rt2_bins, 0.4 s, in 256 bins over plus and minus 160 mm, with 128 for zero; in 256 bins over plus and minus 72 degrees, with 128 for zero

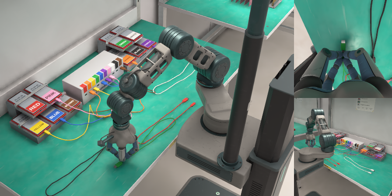R 308 310 39, 0 0 -100, 56 -83 0, 8, tips 0 -13 156, 14 0 156, 0 13 156, -14 0 156. Base. Camera -368 1107 1201, 44 -63 -64, -82 -58 0

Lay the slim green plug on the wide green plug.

0 130 138 121 128 128 128 255 128 128 128 128 128 128 128 128 128 128 128 128 128 128 128
